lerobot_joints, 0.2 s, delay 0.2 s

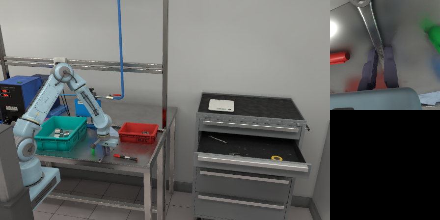R joints 17 40 -33 123 37 33 -85, 373 -285 84, 0 -1 -100, 13 99 -1, 12. Torso joints 502. Base. Camera -1007 -864 899, 92 16 -35, 17 -98 1
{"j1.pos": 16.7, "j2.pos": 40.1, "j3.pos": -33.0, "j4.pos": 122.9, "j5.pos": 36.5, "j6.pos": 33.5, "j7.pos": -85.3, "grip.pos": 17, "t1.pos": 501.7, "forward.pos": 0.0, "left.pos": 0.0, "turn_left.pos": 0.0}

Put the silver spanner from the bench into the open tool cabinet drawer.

{"j1.pos": 11.5, "j2.pos": 36.3, "j3.pos": -40.1, "j4.pos": 122.5, "j5.pos": 31.3, "j6.pos": 40.3, "j7.pos": -81.5, "grip.pos": 0, "t1.pos": 502.1, "forward.pos": 0.0, "left.pos": 0.0, "turn_left.pos": 0.0}
